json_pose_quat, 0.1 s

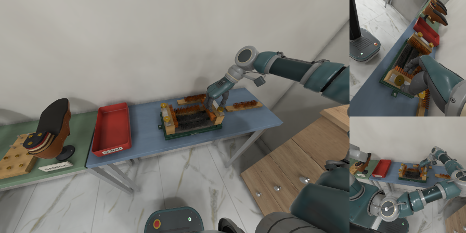R 510 -246 915, 1 -12 -99, -12 99 -12, 38, tips 14 17 125, 24 70 125, 7 71 125, -10 41 64, -22 40 58. Base. Camera 132 -13 1299, 66 -7 -75, -11 -99 0
{"arm": {"position": [0.510, -0.246, 0.915], "rotation": [0.002, -0.059, 0.996, -0.062], "gripper": 0.038, "thumb": [0.014, 0.017, 0.125], "index": [0.024, 0.070, 0.125], "middle": [0.007, 0.071, 0.125], "ring": [-0.010, 0.041, 0.064], "little": [-0.022, 0.040, 0.058]}, "base": [0.000, 0.000, 0.000]}

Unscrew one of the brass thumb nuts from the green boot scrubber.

{"arm": {"position": [0.499, -0.229, 0.914], "rotation": [0.004, -0.060, 0.996, -0.071], "gripper": 0.032, "thumb": [0.016, 0.023, 0.124], "ring": [-0.010, 0.040, 0.065], "little": [-0.021, 0.040, 0.059]}}
